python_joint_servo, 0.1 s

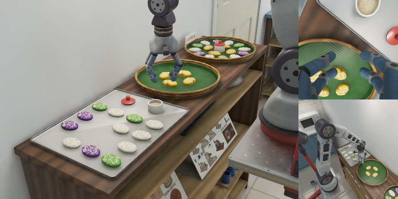R joints -3 15 126 -4 37 -33, 701 10 80, 4 -4 -100, 78 63 0, 45, tips 18 -31 147, 18 30 147, -18 30 147, -18 -30 146. Torso joints 418. Camera 139 914 544, 50 -73 -46, -83 -56 -3
arm.servo_j([-0.050, 0.256, 2.206, -0.073, 0.645, -0.571])
arm.gripper.move(0.045)
arm.move_thumb(0.018, -0.031, 0.147)
arm.move_index(0.018, 0.030, 0.147)
arm.move_middle(-0.018, 0.030, 0.147)
arm.move_ring(-0.018, -0.030, 0.146)
torso.move(0.418)

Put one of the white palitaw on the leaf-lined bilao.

arm.servo_j([-0.116, 0.286, 2.157, -0.012, 0.686, -0.710])
arm.move_index(0.018, 0.031, 0.147)
arm.move_middle(-0.018, 0.029, 0.147)
